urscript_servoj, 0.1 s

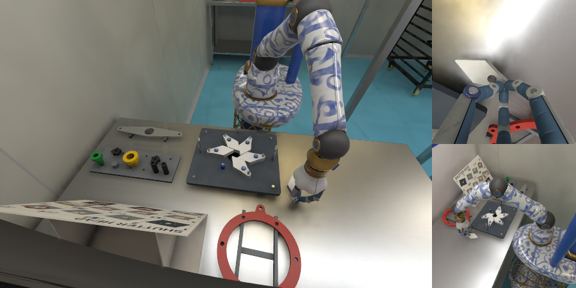R joints -16 45 -1 87 1 48 8, 568 145 31, 0 1 -100, 99 12 0, 4, tips 0 -9 146, 9 5 147, -9 5 147. Torso joints 559. Base. Camera 920 -62 620, -67 -12 -73, -17 99 -1
servoj([-0.2839, 0.7841, -0.0152, 1.5202, 0.0236, 0.8366, 0.1360])
rq_move(248)
set_thumb([0.000, -0.009, 0.146])
set_index([0.009, 0.005, 0.147])
set_middle([-0.009, 0.005, 0.147])
set_torso([0.559])
set_base([0.000, 0.000, 0.0000])

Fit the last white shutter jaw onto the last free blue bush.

servoj([-0.2840, 0.7811, -0.0153, 1.5203, 0.0235, 0.8399, 0.1361])
rq_move(241)
set_thumb([0.000, 0.008, 0.137])
set_index([-0.012, -0.007, 0.131])
set_middle([0.013, -0.008, 0.131])
set_base([0.000, 0.000, -0.0003])
